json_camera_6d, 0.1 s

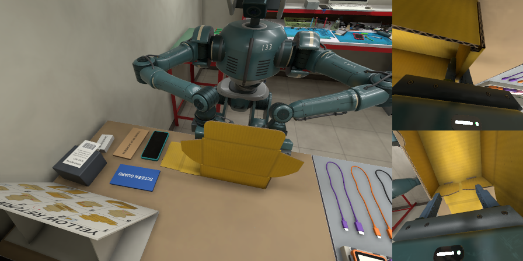R 34 55 677, 3 70 71, -24 69 -68, 81. L 251 141 646, -10 96 27, 97 16 -19, 9. Base. Camera 606, -2 -71 -71
{"right": {"position": [0.034, 0.055, 0.677], "rotation": [0.971, 0.149, -0.188, -0.238, 0.694, -0.680], "gripper": 0.081}, "left": {"position": [0.251, 0.141, 0.646], "rotation": [0.227, -0.244, 0.943, 0.969, 0.156, -0.193], "gripper": 0.009}, "base": [0.000, 0.000, 0.000]}

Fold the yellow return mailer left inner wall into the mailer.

{"right": {"position": [0.033, 0.050, 0.673], "rotation": [0.971, 0.152, -0.183, -0.237, 0.692, -0.682], "gripper": 0.082}, "left": {"position": [0.250, 0.144, 0.648], "rotation": [0.235, -0.251, 0.939, 0.967, 0.162, -0.198], "gripper": 0.007}, "base": [0.000, 0.000, 0.000]}
